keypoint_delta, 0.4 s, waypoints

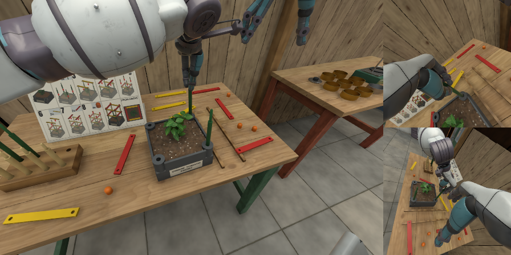R 223 100 467, 1 100 0, -98 0 22, 119, tips 21 -14 152, 30 130 154, 6 130 154. L -4 247 492, -3 100 0, 20 0 -98, 3, tips 22 -45 153, 34 -67 154, 8 -68 155. Base. Head -32 43. Camera 494, 0 68 73, 100 0 0

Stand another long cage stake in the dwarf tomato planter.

R500500500t500500500i500500500m500500500 L500516500498499505500499497t499494498i499503500m500505498 B500500500 E501500
